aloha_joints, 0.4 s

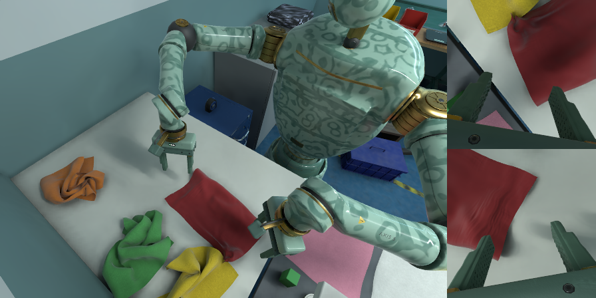R joints 116 40 -105 93 118 -81 37, 611 -181 870, 19 15 -97, 62 -78 0, 67. L joints 95 35 -73 99 111 -106 56, 587 131 878, 20 -16 -97, -63 -78 0, 68. Torso joints 190. Base. Camera 761 140 1405, -45 -41 -79, -71 71 4
[1.654, 0.618, -1.274, 1.729, 1.932, -1.857, 0.974, 0.61, 2.032, 0.692, -1.824, 1.624, 2.052, -1.414, 0.651, 0.61, 0.190, 0.000, 0.000, 0.000]

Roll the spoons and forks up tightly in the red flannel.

[1.532, 0.752, -1.148, 1.860, 1.913, -1.743, 0.621, 0.68, 1.960, 0.859, -1.730, 1.771, 2.024, -1.328, 0.331, 0.69, 0.190, 0.000, 0.000, 0.000]
